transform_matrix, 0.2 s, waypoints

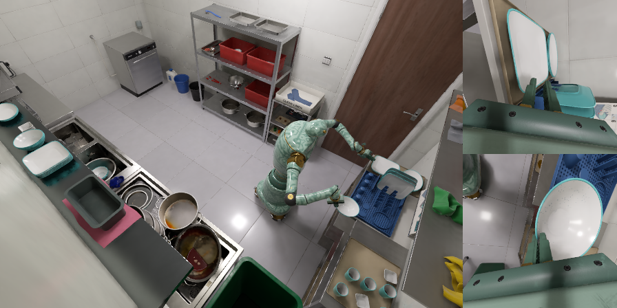R 479 -350 986, 35 19 -92, 85 34 40, 2. L 675 339 911, 91 6 -42, 41 -39 83, 16. Base. Camera 187 -1421 2499, -32 56 -76, 87 50 1
right matrix: -0.385 0.854 0.351 0.479 0.922 0.337 0.192 -0.350 0.046 0.397 -0.916 0.986; gripper: 0.002
left matrix: 0.112 0.406 0.907 0.675 0.920 -0.387 0.059 0.339 0.375 0.828 -0.417 0.911; gripper: 0.016
base: 0.000 0.000 0.000

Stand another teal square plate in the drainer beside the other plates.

right matrix: -0.385 0.852 0.354 0.479 0.922 0.337 0.193 -0.350 0.045 0.401 -0.915 0.987; gripper: 0.000
left matrix: 0.122 0.438 0.891 0.670 0.980 -0.198 -0.037 0.380 0.160 0.877 -0.453 0.884
